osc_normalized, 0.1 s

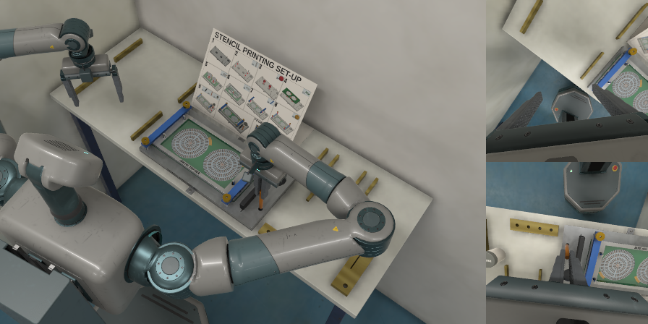R 462 -263 124, 0 -1 -100, 20 98 -1, 11. L 483 324 208, 0 0 -100, 57 -82 0, 128. Base. Camera -203 -545 1339, 50 26 -83, 46 -89 0

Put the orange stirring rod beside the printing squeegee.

[0.000, 0.000, 0.000, 0.000, 0.000, 0.000, 0.89, -0.002, -0.002, 0.002, 0.000, 0.000, 0.000, -1.00, 0.000, 0.000, 0.000]
